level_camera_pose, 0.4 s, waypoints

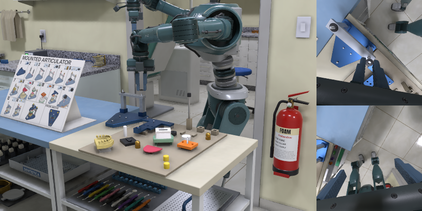R -121 141 1826, 0 100 0, -8 0 100, 110. L -76 329 1486, 0 100 0, 100 0 -9, 17. Base. Camera 1332, 0 26 96, 100 2 0
R470535707500600500492500600110 L481582622500600500600500491017 B500500500

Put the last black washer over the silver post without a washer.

L481584621500600500600500491014
